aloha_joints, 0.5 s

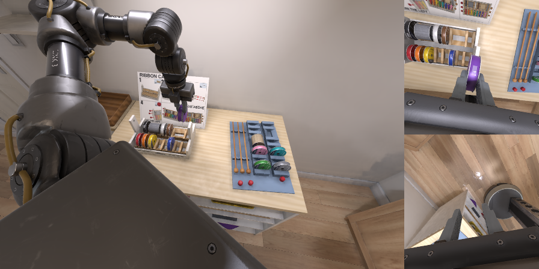R joints 130 55 -129 116 -77 17 44, 448 -412 314, 0 0 -100, -98 -18 0, 40. L joints 123 64 -116 128 -84 6 -3, 423 421 298, 12 6 -99, 44 -90 0, 18. Torso joints 835. Base. Head 40 50. Camera 110 50 707, 49 41 -77, 64 -77 0
[2.152, 1.109, -2.033, 2.226, -1.463, 0.103, -0.046, 0.16, 2.271, 0.967, -2.245, 2.025, -1.344, 0.303, 0.776, 0.36, 0.835, 0.000, 0.000, 0.000, 0.697, 0.873]

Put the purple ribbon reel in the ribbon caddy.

[2.150, 1.098, -2.031, 2.225, -1.461, 0.105, -0.038, 0.09, 2.273, 0.976, -2.247, 2.028, -1.346, 0.300, 0.770, 0.36, 0.835, 0.000, 0.000, 0.100, 0.695, 0.873]
